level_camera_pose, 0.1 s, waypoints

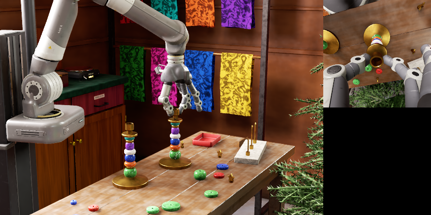R 50 455 1892, 0 100 0, 75 0 67, 23, tips 0 -25 175, 30 99 175, 0 21 178, -30 95 176. Camera 669, 0 23 97, 100 0 0
R512614723500600500575500567023t500500500i500500500m500500500r500500500

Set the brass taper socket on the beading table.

R512613723500600500534500594008t500514495m500479492
